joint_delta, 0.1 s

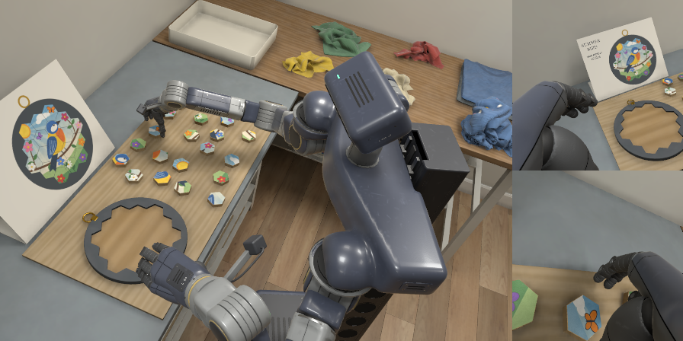R joints 68 59 -69 78 24 -79 55, 529 -515 49, 0 0 -100, 58 -81 0, 81, tips 15 -1 124, 24 95 125, 6 96 125, -10 40 66, -22 39 59. L joints 62 76 -24 108 105 -102 28, 377 216 385, -2 -50 -87, -89 41 -21, 96, tips 15 12 123, 21 -106 124, 4 -106 125, -13 -107 122, -28 -104 102. Torso joints 528. Base. Camera 345 646 1122, -11 -67 -73, -99 2 13

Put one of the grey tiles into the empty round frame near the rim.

R503484493492487518501478t500512500i500488500m500488500r500500500l500500500 B500500500
